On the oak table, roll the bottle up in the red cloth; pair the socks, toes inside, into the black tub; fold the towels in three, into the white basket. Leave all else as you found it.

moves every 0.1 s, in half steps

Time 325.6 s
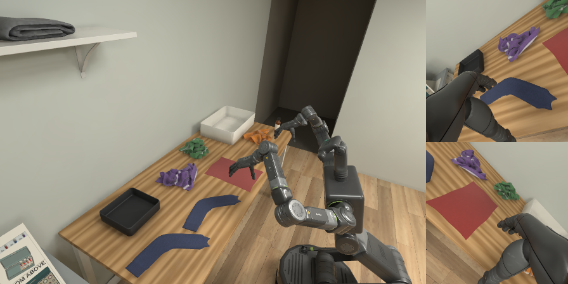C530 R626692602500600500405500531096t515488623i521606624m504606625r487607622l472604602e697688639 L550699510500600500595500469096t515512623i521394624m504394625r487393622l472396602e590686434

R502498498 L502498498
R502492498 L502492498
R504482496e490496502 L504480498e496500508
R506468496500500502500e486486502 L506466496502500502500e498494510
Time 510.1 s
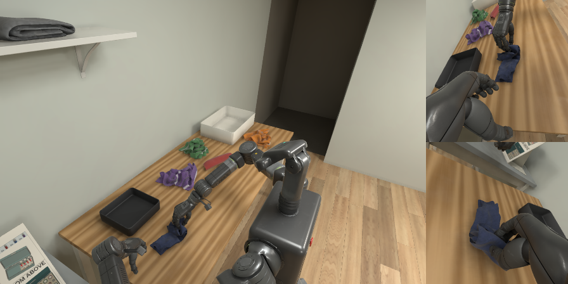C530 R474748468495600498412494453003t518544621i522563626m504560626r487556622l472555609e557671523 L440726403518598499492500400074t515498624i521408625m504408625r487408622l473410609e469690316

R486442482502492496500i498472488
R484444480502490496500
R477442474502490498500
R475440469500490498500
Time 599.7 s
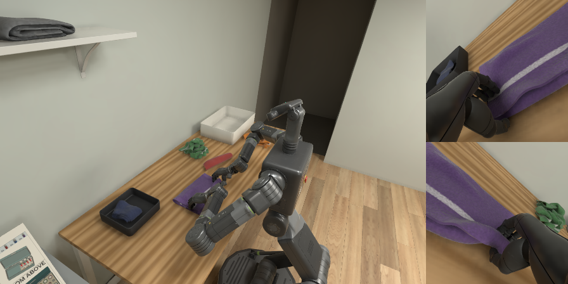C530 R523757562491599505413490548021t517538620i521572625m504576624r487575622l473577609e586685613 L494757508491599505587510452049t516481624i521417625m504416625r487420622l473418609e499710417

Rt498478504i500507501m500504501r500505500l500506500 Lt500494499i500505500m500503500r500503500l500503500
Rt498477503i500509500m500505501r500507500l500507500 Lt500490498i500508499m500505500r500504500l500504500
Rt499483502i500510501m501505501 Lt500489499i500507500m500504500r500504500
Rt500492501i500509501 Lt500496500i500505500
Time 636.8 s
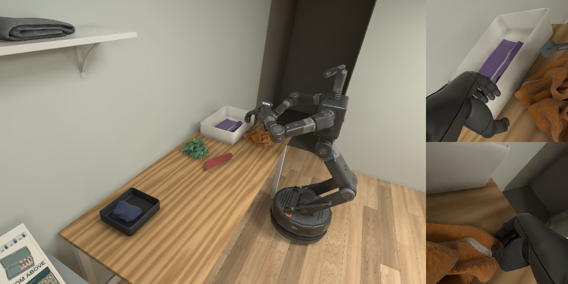C530 R634758758500600500501500600000t516546619i520560623m504559622r488561622l472563610e692686779 L590715707500600500559500419044t515483624i521424625m504423625r488423622l473421609e616688612

Rt503519490i500484495r500497500
Rt503522488i501482494m501494499r500497500l500498500
Rt504523487i501481493m501494498l500498500
Rt504525486i500480492m501493498r500498500l500498500
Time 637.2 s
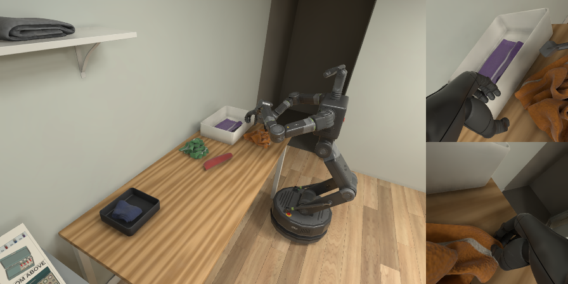C530 R634758758500600500501500600000t518547620i522559624m504558623r488558622l472560610e692686779 L590715707500600500559500419044t515483624i521424625m504423625r488423622l473421609e616688612

Rm500493498r500498500l500497500
Rt502526485i496479492m500493498r500498500
Rt502527483i496478491m500492497r500498500
Rt503528483i498477490r500498500l501498500
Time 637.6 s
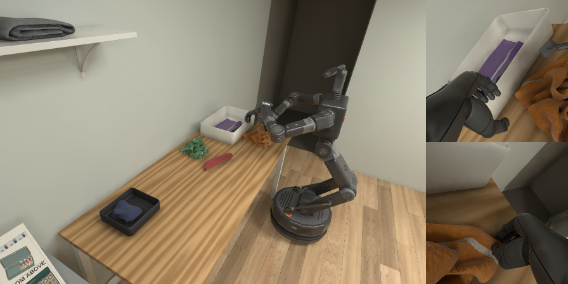C530 R634758758500600500501500600000t517548620i519560625m504556623r488555622l472557610e692686779 L590715707500600500559500419044t515483624i521424625m504423625r488423622l473421609e616688612

Rt504528483i500475490m501492497r500498500
Rt502528483m501493497r500498500l500498500
hold
Rt502529482i496475489m501493497r500498500l500498499
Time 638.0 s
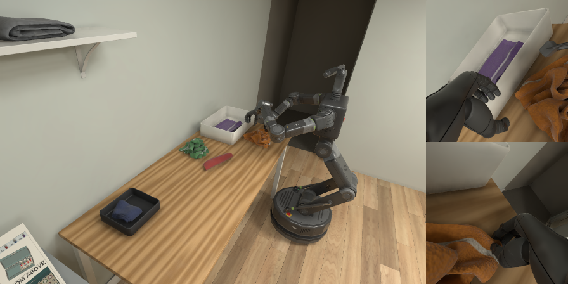C530 R634758758500600500501500600000t518549620i524559626m504553623r488553622l472555610e692686779 L590715707500600500559500419044t515483624i521424625m504423625r488423622l473421609e616688612

Ri496474488m501492496r500498500
Rt503529481
Rl500499500
hold
R502496500
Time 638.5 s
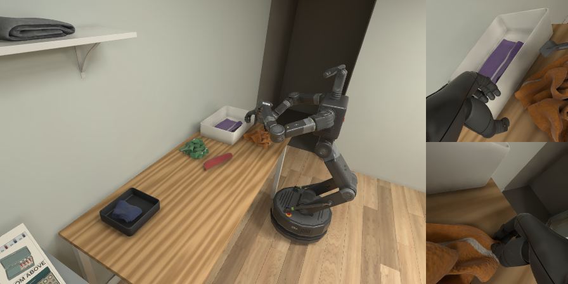C530 R634758758500600500501500600000t518549620i521559626m504554623r488551622l472553609e692686780 L590715707500600500559500419044t515483624i521424625m504423625r488423622l473421609e616688612

R504488502500498500500
R508476502500496500500
R510464504500494500500
R512456506500492500500
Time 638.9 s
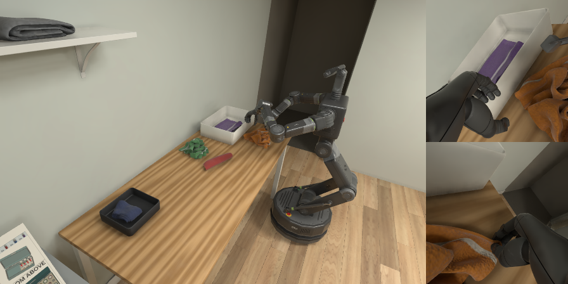C530 R636754758500600500499500600000t518549620i521559626m504554623r488551622l472553609e693684781 L590715707500600500559500419044t515483624i521424625m504423625r488423622l473421609e616688612

R514450508500490500500
R516448506500490500500
R516446506500490500500
R516446506500488500500e516464522
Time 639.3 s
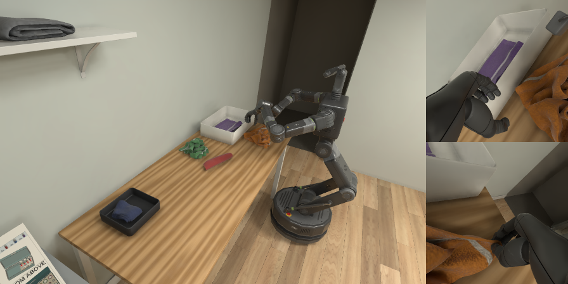C530 R638744759500600500492500600000t518549620i521559626m504554623r488551622l472553609e696679785 L590715707500600500559500419044t515483624i521424625m504423625r488423622l473421609e616688612

R520446508500488500500e518462522
R524446509500488500500
R528444509500488500500
R530440511500486500500
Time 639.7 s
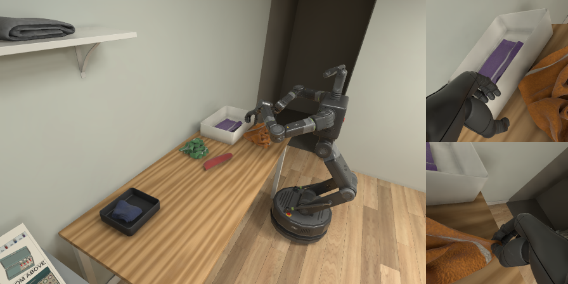C530 R642734761500600500484500599000t518549620i521559626m504554623r488551622l472553609e701672790 L590715707500600500559500419044t515483624i521424625m504423625r488423622l473421609e616688612

R532438511500484500500e535446525
R534436513500484500500e537436523
R536438511500484500500e541440523
R536440511500486500500 L502498500
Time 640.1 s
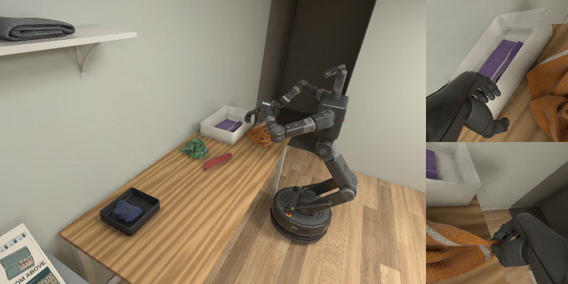C530 R649722764500600500473500596000t518549620i521559626m504554623r488551622l472553609e708662795 L590716707500600500559500419044t515483624i521424625m504423625r488423622l473421609e616688612

R534444511500486500500
R530448511500488500500
R528456509500488500500
R522464508500490500500
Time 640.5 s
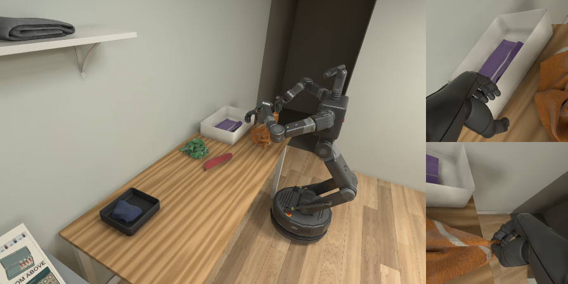C530 R654713766500600500466500594000t518550620i521559626m504554623r488551622l472553609e717657798 L590715707500600500559500419044t515483624i521424625m504423625r488423622l473421609e616689612

R514478504
hold
hold
hold
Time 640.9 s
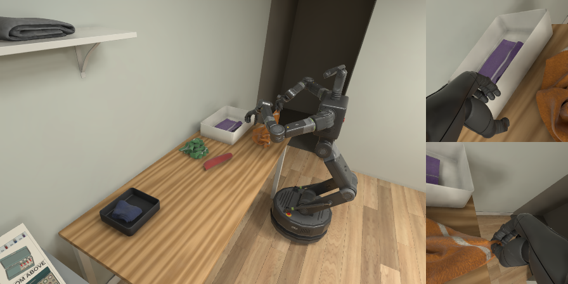C530 R655712766500600500464500593000t518550620i521559626m504554623r488551622l472553609e719656799 L590715707500600500559500419044t515483624i521424625m504423625r488423622l473421609e616689612

hold
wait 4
R498486498502494500500 L504498496500504500500
R492472496502486502500 L506498492500506500500
R488456494504480502500 L510498488500510500500
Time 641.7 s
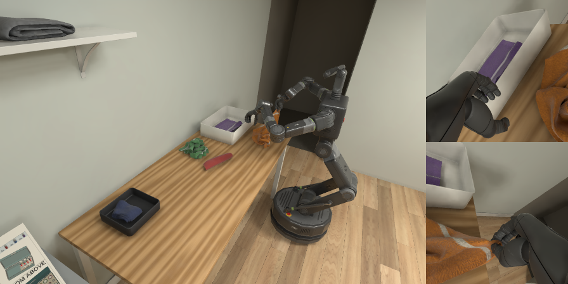C530 R655710766500600501461499592000t518550620i521559626m504554623r488551622l472553609e719655799 L591715707500600500557500418044t515483624i521424625m504423625r488423622l473421609e616689612

R486448494504476502500 L512496488500512500500
R484444494504474502500 L512496486500514500500
R482440494504472504500e514472500 L512498484500516500500
R480438494506470504500e514472500 L512498484500516500500
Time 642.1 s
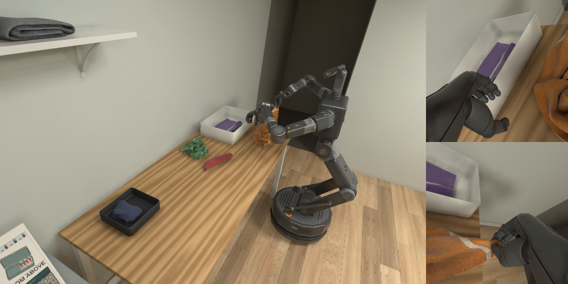C530 R651700765498600503446496584000t518550620i521559626m504554623r488551622l472553609e721650799 L593715704500600500550500413044t515483624i521424625m504423625r488423622l473421609e617688608

R480436494506470504500e516470500 L512496486502516500500
R480440494504470504500 L512498486500516500500
R480440494504470506500 L512498486500514500500
R480444494504472506500 L514498486502514500500
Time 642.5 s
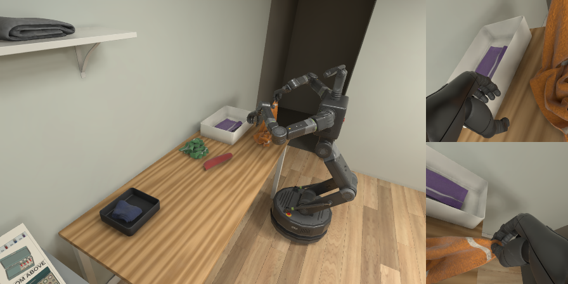C530 R647688764495600506431492571000t518550620i521559626m504554623r488551622l472553609e724646799 L595715701500600500540500409044t515483624i521424625m504423625r488423622l473421609e618688605

R478446494504472508500 L512498486504514502500
R476446493504470508500 L512498486506514502500
R476444491504470510500 L512498486506514502500
R476444493504470510500 L514498486508514502500
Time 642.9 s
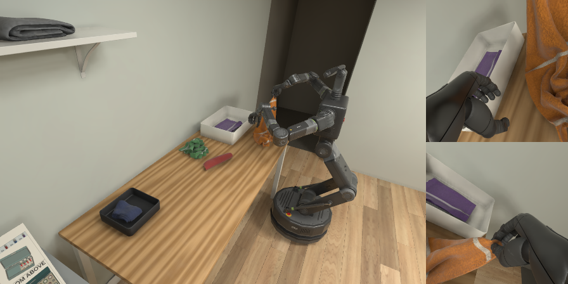C530 R642678763489599507419486557000t518550620i521559626m504554623r488551622l472553609e726644799 L596715699499600503532504405044t515483624i521424625m504423625r488423622l473421609e619689601

R474446493504470510500e512486500 L514498486510514502500t500501500i500499500l500499500
R474448493504470510500e508488498 L514498486512514504500
R476448493504472510500 L512496488512512504500
R478452492504474510500 L512500488510512504500
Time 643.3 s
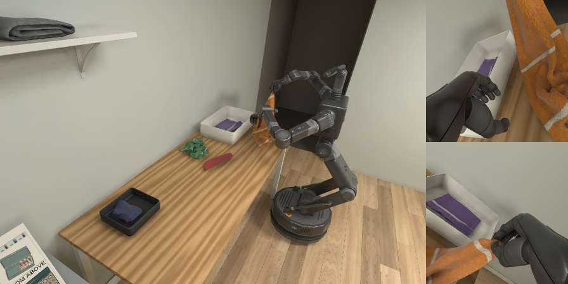C530 R636668762481598507410480539000t518550620i521559626m504554623r488551622l472553609e727642799 L599715697497599511523511403045t515483624i521423625m504423625r488423622l473420609e622690595

R480456494504476510500 L510498490510512502500m500499500r500499500
R482464494504478508500 L508500490508510502500
R486468496502482506500 L508496492508508502500
hold
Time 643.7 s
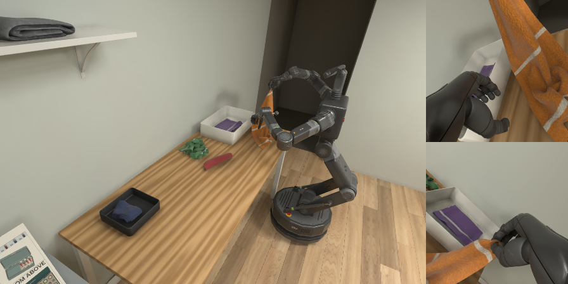C530 R632661761475597507407475525000t518550620i521559626m504554623r488551622l472553609e727641799 L600715695497599516516517403045t515483624i521423625m504423625r487422622l473420609e624691591

R500490498500496502500 L504498498
hold
hold
hold
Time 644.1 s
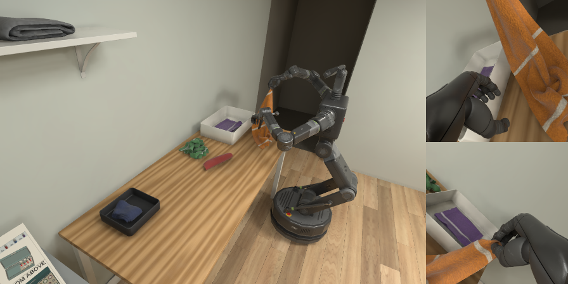C530 R631660761475597506406474523000t518550620i521559626m504554623r488551622l472553609e728641799 L600715695497598517516518403045t515483624i521423625m504423625r487422622l473420609e624691590

hold
hold
L504496500
hold
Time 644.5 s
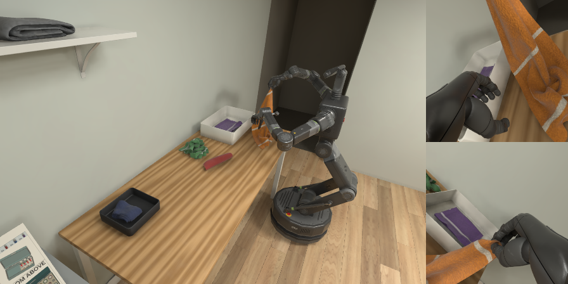C530 R631660761475597506406474523000t518550620i521559626m504554623r488551622l472553609e728641799 L600715695497598517516518403045t515483624i521423625m504423625r487422622l473420609e624691590

hold
hold
hold
hold
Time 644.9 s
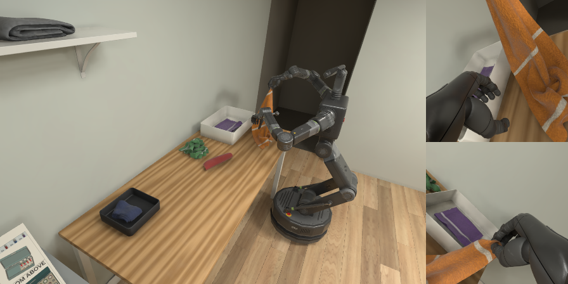C530 R631660761475597506406474524000t518550620i521559626m504554623r488551622l472553609e728641799 L600715695497598517516518403045t515483624i521423625m504423625r487422622l473420609e624691590

hold
hold
hold
hold
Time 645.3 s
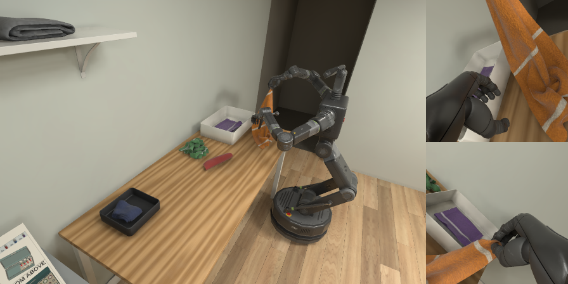C530 R631660761475597506406474524000t518550620i521559626m504554623r488551622l472553609e728641799 L600715695497598517516518403045t515483624i521423625m504423625r487422622l473420609e624691590

hold
hold
hold
hold
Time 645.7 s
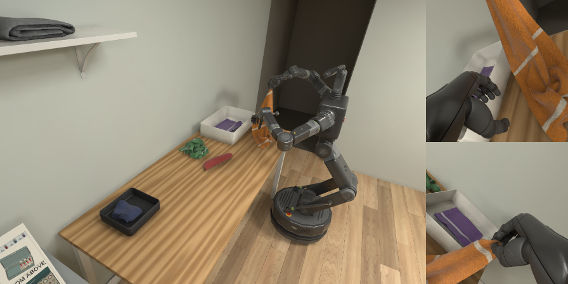C530 R631660761475597506406474524000t518550620i521559626m504554623r488551622l472553609e728641799 L600715695497598517516518403045t515483624i521423625m504423625r487422622l473420609e624691590

hold
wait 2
R500482496500500502500 L504490496502502500500
R498464492 L504480492506502500500t500501500l500499500
R496446488502500504500 L504470490508504500500
